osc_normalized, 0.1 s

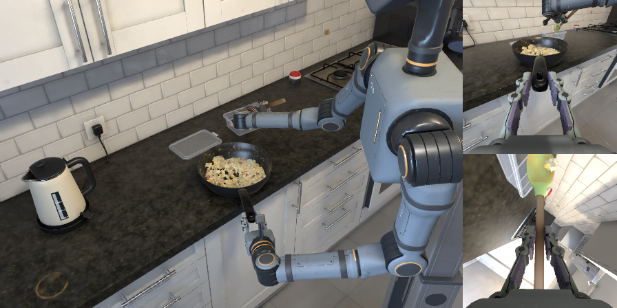R 395 -639 157, -35 -90 -27, 40 -40 82, 15. L 422 -39 112, 24 -96 -16, -97 -24 0, 30. Camera 367 845 999, 10 -80 -59, -100 -9 -4

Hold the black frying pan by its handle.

[0.000, 0.000, 0.000, 0.000, 0.000, 0.000, 1.00, 0.000, 0.000, 0.000, 0.000, 0.000, 0.000, 1.00]
